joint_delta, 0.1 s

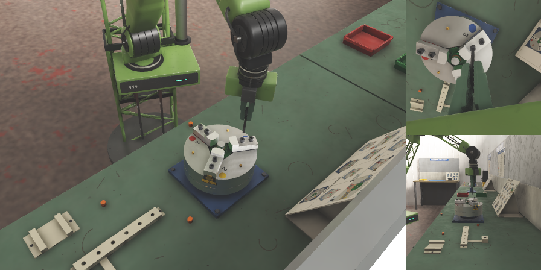R joints -14 25 96 0 59 -139, 787 182 218, 0 0 -100, 45 89 0, 5. Torso joints 567. Base. Camera 1393 -103 838, -67 19 -72, 25 97 2

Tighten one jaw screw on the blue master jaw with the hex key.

R500503502500495440495 B500500500
